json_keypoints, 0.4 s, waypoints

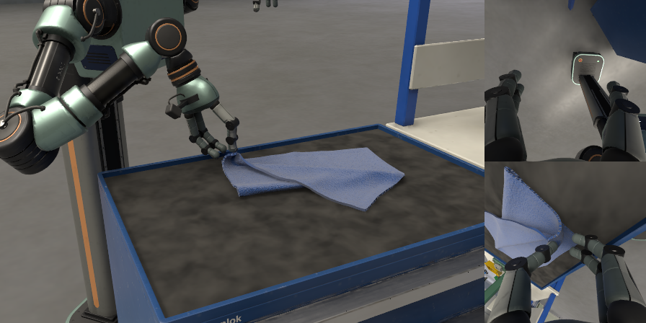R 434 -292 1004, 43 10 -90, -89 20 -40, 19, tips 0 -20 146, 12 18 147, -12 14 147. L 314 326 1220, 0 0 -100, 0 -100 0, 126, tips 0 75 145, 12 -74 147, -12 -74 147. Camera 785 -1105 1350, -33 86 -39, 94 35 -1
{"right": {"points": [382.8, -304.5, 1112.4, 451.5, -296.3, 1012.4, 416.3, -288.3, 996.6], "thumb": [0.0, -20.3, 145.9], "index": [11.5, 18.4, 146.9], "middle": [-11.5, 13.9, 146.6]}, "left": {"points": [314.2, 325.9, 1339.9, 313.9, 252.9, 1219.9, 314.0, 399.0, 1220.0], "thumb": [0.0, 75.2, 145.4], "index": [11.5, -74.1, 146.5], "middle": [-11.5, -74.1, 146.5]}}

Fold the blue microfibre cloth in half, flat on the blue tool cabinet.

{"right": {"points": [374.2, -290.0, 1129.6, 447.7, -281.5, 1031.1, 397.4, -270.5, 1010.2], "thumb": [0.0, -27.3, 145.5], "index": [11.5, 25.8, 146.8], "middle": [-11.5, 26.3, 146.9]}, "left": {"points": [313.8, 325.9, 1340.0, 313.7, 252.9, 1220.0, 313.7, 399.0, 1220.0]}}
